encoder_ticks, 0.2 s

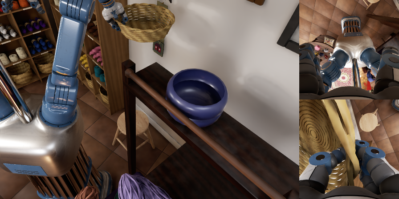R joints -12 11 -14 95 -41 68 -100, 466 -342 1484, 16 -35 -92, -32 86 -38, 2, tips 0 -14 115, 16 11 120, -15 10 119. L joints -65 8 -23 88 -12 98 131, 306 33 1615, 0 0 -100, 0 -100 0, 115, tips 0 72 116, 15 -71 117, -15 -71 117. Torso joints 492. Camera -549 -534 2047, 67 1 -74, 6 -100 5
1907,2168,1892,3129,1582,2825,910,2,0,-14,115,16,11,120,-15,10,119,1307,2138,1784,3048,1913,3166,3543,115,0,72,116,15,-71,117,-15,-71,117,492

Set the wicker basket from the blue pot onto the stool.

1914,2214,1906,3147,1586,2739,868,0,0,2,103,15,-6,109,-15,-5,110,1307,2138,1784,3048,1913,3166,3543,115,0,72,116,15,-71,117,-15,-71,117,492
